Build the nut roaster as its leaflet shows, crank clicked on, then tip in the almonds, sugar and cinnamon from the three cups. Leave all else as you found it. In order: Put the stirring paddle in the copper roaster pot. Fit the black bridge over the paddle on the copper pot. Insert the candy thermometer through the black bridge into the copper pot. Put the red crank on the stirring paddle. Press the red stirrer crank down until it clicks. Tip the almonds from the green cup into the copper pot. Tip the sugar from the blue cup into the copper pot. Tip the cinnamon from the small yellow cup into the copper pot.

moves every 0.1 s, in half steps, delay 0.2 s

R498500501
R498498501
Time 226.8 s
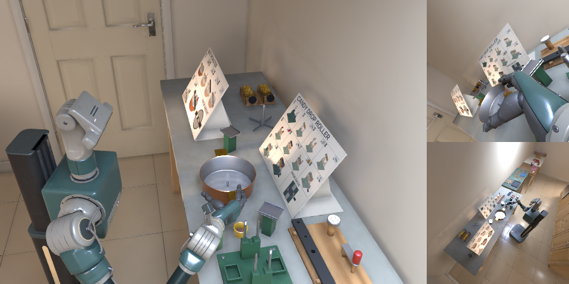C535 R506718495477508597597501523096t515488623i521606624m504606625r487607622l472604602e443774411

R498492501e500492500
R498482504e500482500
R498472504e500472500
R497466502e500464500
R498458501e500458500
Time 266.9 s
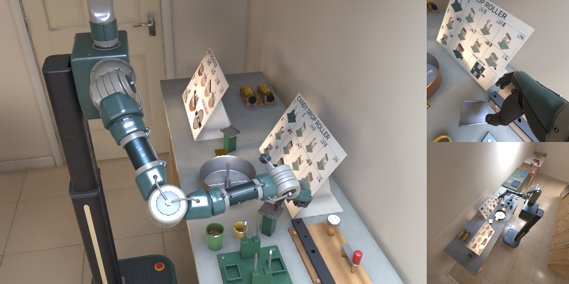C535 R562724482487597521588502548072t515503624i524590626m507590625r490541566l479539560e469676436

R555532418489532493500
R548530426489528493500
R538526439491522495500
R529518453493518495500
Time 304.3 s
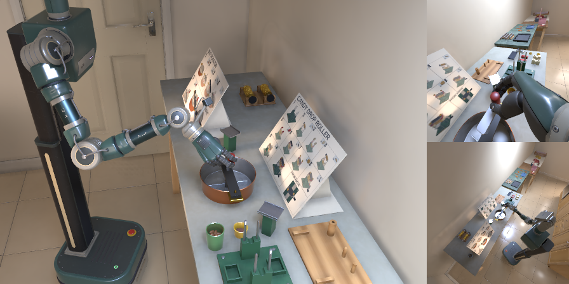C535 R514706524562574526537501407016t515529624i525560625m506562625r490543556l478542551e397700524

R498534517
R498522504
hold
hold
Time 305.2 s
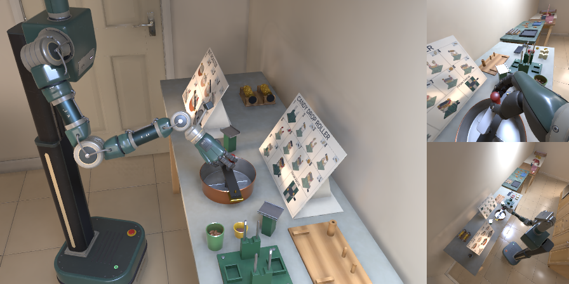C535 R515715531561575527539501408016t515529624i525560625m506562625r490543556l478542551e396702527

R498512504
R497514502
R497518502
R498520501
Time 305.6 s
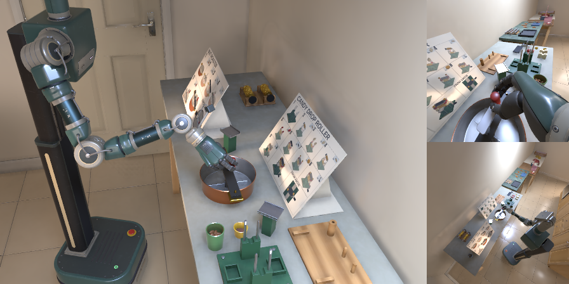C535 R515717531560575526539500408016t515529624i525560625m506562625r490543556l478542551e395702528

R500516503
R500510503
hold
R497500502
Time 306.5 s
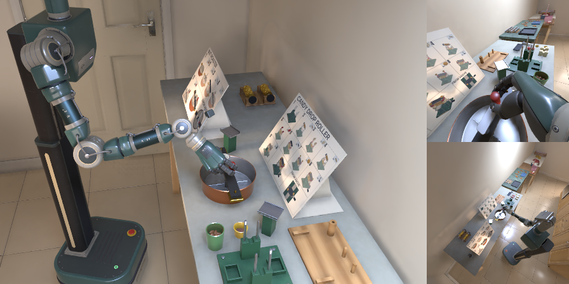C535 R515722531560575526539500408017t515529624i525560625m506562625r490543556l478542551e394703529

R498500501
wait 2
Rt502511498i498493498m500496499
Rt499500500i500499500m500499500
Rt500499500i500501500m500501500
Rt500499500i500502500m500502500
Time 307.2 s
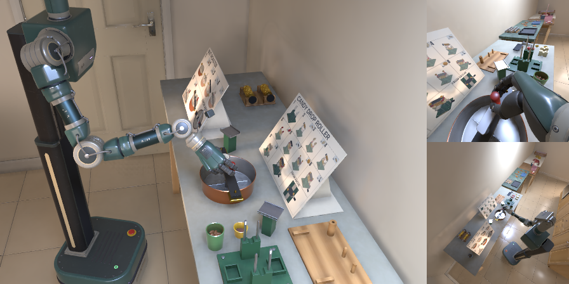C535 R515722530560575526539500408018t516528625i524561626m507562626r490543556l478542551e394703528

Rt500499500i500502500m500503500
Rt500498500i500503500m500503500
Rt500492500i500510500m500509500r500499504l501498502
Rt500490500i499512500m500510500l501498503
Rt500493500r500498507l501498505
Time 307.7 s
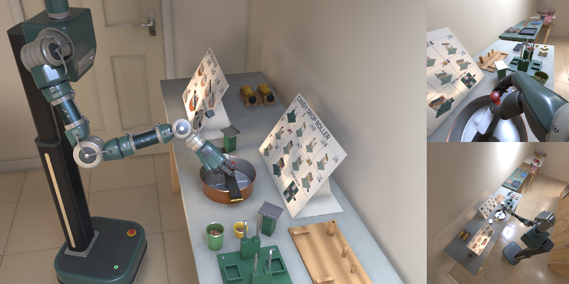C535 R515722530560575526539500408024t515526625i525564626m507566626r490543556l478542551e394703528

Rt500497500
Rr500500503
Rr500500502l500500502
Rr500500502
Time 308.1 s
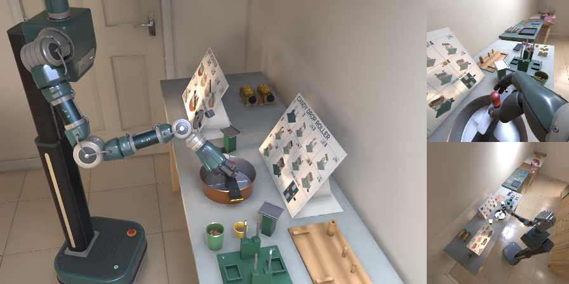C535 R515722530560575526539500408042t515518625i524575626m507575626r490541563l479539556e394703528

Rl500500502
Rr500500502l500500502
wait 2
R481470495
R464442487e483496470
R459430484r500499500e483492465
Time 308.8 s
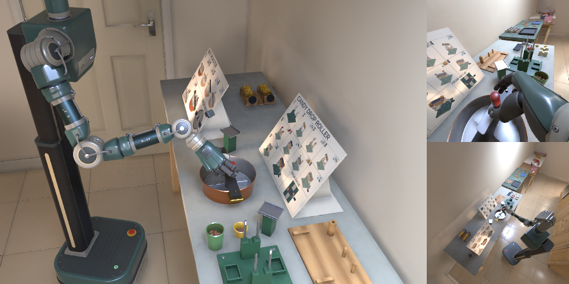C535 R514720530560575526539501408042t515518625i524575626m507575626r490541566l478539559e394703528

R467444488
R481466495
hold
hold
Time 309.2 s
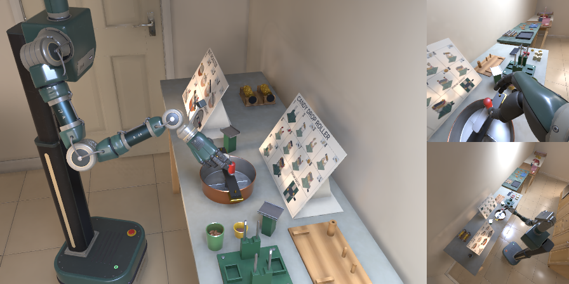C535 R507709527560575526539500408042t515518625i524575626m507575626r490540566l478539559e391702523

hold
hold
Rt504503500i500504500m500501500
Rt529517498i501522498m500512502r500500505l500500501
Rt549538485i502542490m500533502r498510535l500500516
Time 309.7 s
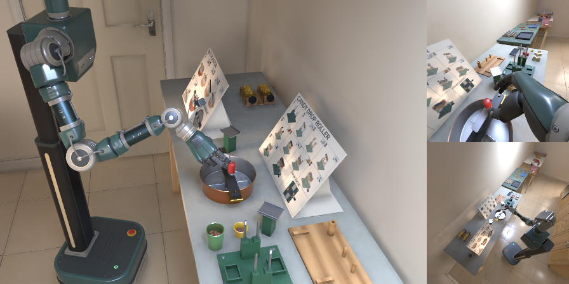C535 R507709527560575526539500408042t516518625i524576626m507575626r490540566l478539559e391702523

Rt548557468i503556477m498563487r494552554l493522541
Rt521565456i501543477m498562477r493596532l483565537
Rt490555461m498538481r493595498l479578513
Rt484533475i500509492m499513490r498559477l486560489
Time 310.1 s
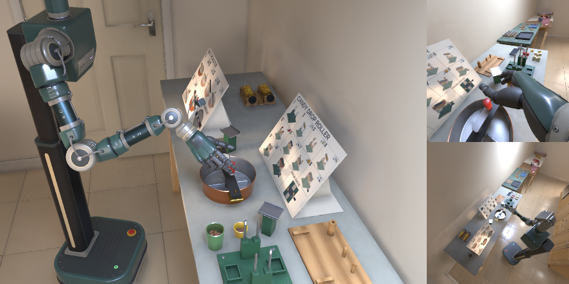C535 R508709527560575526539500408046t572572597i526631608m505634618r484585622l473559600e391702523

Rt489513490i499500500m499500500l496525486
Rt498494504i494479517m499477514r501497502l500505496
Rt496478513i490445528m499431513r503451521l503479512
Rt486463514i493421522m501404480r506408502l510442511
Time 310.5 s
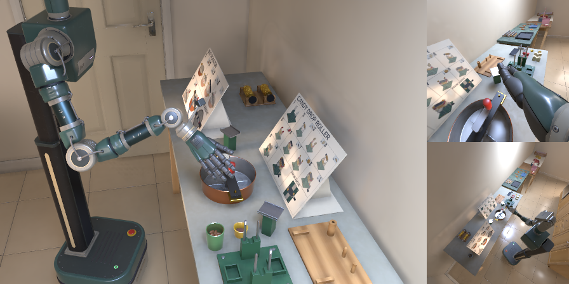C535 R507709527560575526539500408021t556603575i524635605m504642612r482643600l459619590e391702523

Rt473455504i497431508m503423454r507408464l517424480
Rt471461495i500461498m502464454r505445451l514444459
Rt480476494i500488498r502484466l510477460
Rt489488495i500496499m500499492r501498489
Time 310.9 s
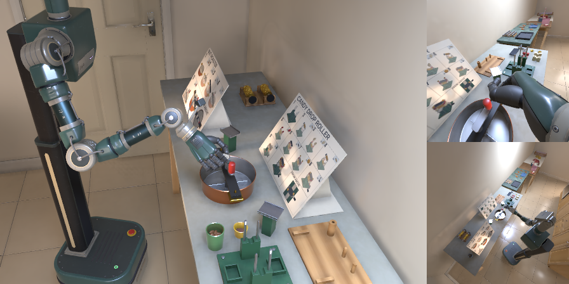C535 R508709527560575526539500408000t533557586i517554626m506545582r490541581l474541579e391702523

Rt494496497i500496499r500499494l501500495
R501498507491492502500t497498499i500497499r500501495l500500498
R504494517477478506500t499498499i500497499
R506492526466468509500t499499499
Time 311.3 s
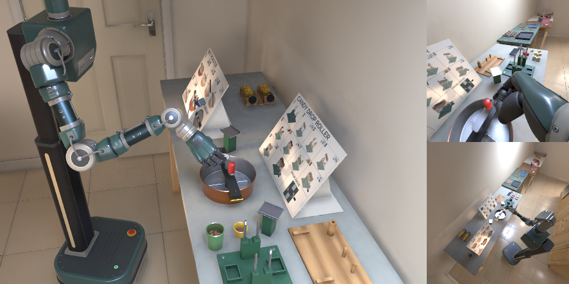C535 R508709527560576526541499409000t522545581i517549625m506544574r490540568l477539560e391702522

R508494529463464509500
R507496531463462509500
R507498531463462509500
R507500531463464509500
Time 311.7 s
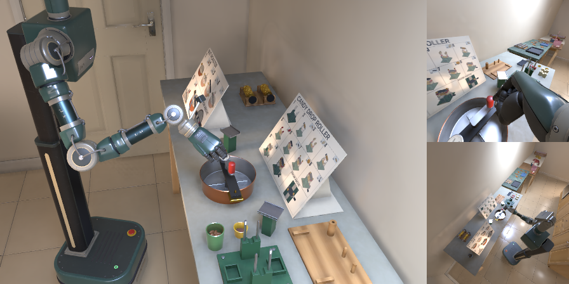C535 R509708532549585519561481423000t521544580i517548625m506544574r490541566l477539560e394698517

R507504531463464509500e520474471
R507506531463464509500
R507508531462462510500
R505510532463462509500
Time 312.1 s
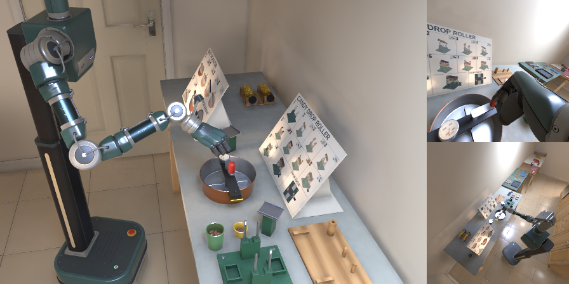C535 R510709538540591507580469448000t521544580i517548625m506544574r490541566l477539560e397693512

R505510532463462509500
R504514530465464510500
R504518530465464510500
R504526525472472507500
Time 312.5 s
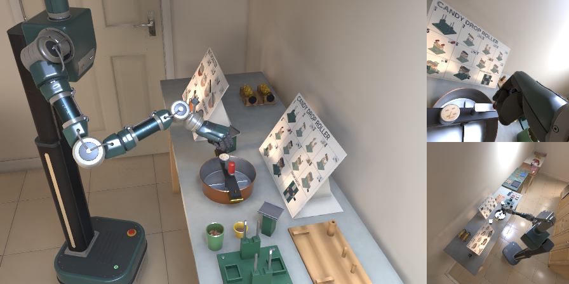C535 R511712543534594492592465480000t521544580i517548625m506544574r490541566l477539560e401689509

R501540514485486504500
R498538507496496501500
hold
hold
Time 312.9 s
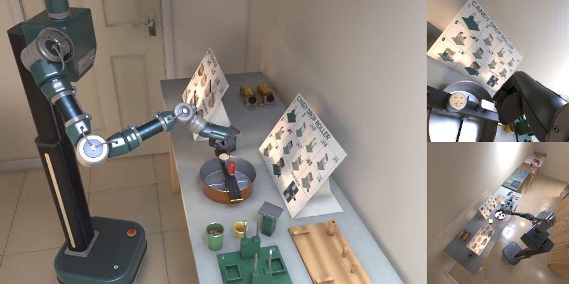C535 R512719546532593484594467496000t521544580i517548625m506544574r490541566l477539560e403689510

R500498503
hold
R500502503
R498512501502498496500
R497524502503498495500
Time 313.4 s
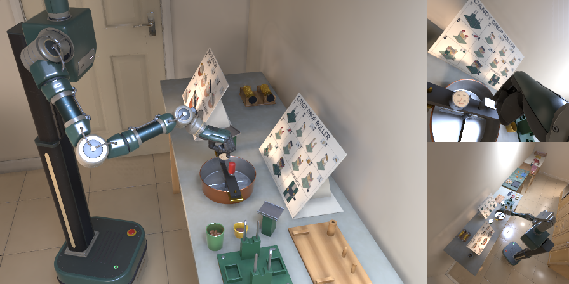C535 R512720546532593484594467496000t521544580i517548625m506544574r490541566l477539560e403689510

R496528501
R497522502
R500518503
R500518503e500500500
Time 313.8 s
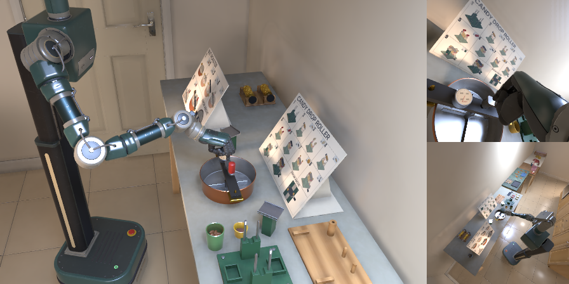C535 R512724546534593486593465496000t521544580i517548625m506544574r490541566l477539560e400691511

R497524502
R497530502
R498538501
R498542501
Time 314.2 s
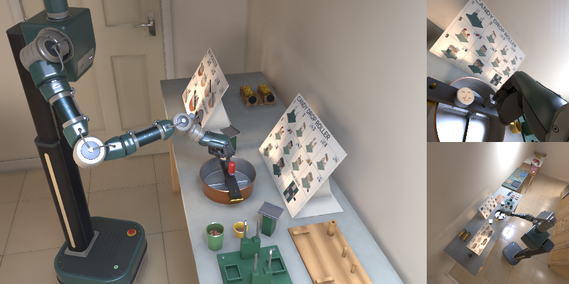C535 R512725546536592486593463496000t521544580i517548624m506544574r490541566l477539560e400691511

R498544501
hold
hold
R498510501
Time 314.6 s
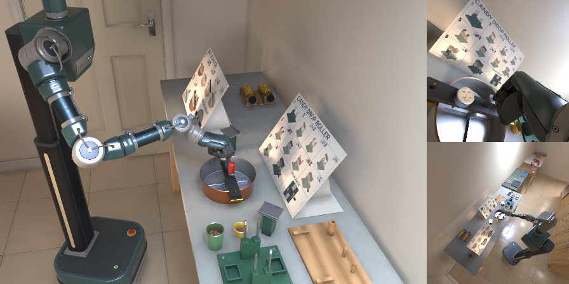C535 R512725546537592486592462496000t521544580i517547624m506544574r490541566l477539560e400691511

R498476501
R503440500
R501412502e518468478
R494406502e520466477
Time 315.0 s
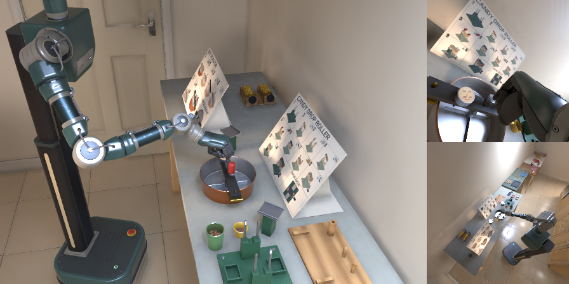C535 R513723546535593486593465496000t521544580i517548625m506544574r490541566l477539560e402690510

R493414503
R497446502
R500478503
hold
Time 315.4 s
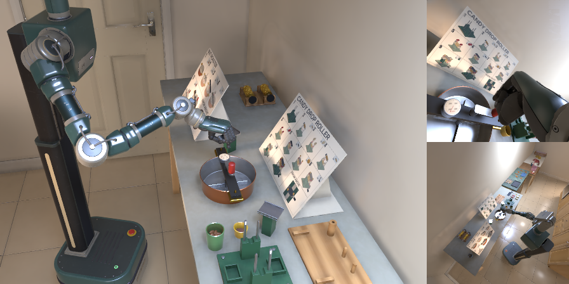C535 R512706546535593486593464496000t521544580i517548625m506544574r490541566l477539560e405685506

hold
hold
Rt500500502i500503501m500500501
Rt499498518i499517504m500501512
Rt497481538i501536504m499511533
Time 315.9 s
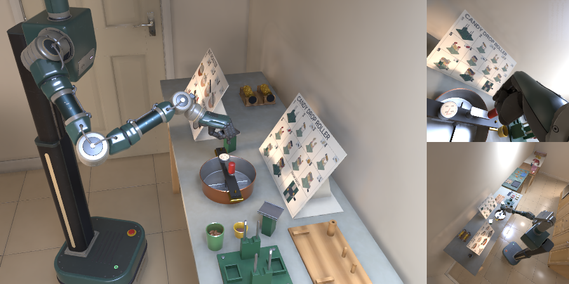C535 R512705546534593486593465496000t521544581i517549625m506544574r490541566l477539560e405684506

Rt495458541i504546501m499541547l501500500
Rt496448525i506538497m500555537
Rt498463508i506527495m501547520
Rt499480498m502530503l501500500
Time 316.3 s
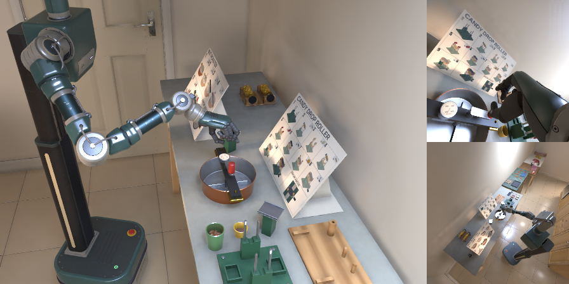C535 R512705546534593486593465496060t516509625i520591628m505577622r490541566l478539560e405684506

Rt499492499m501513500
hold
hold
hold
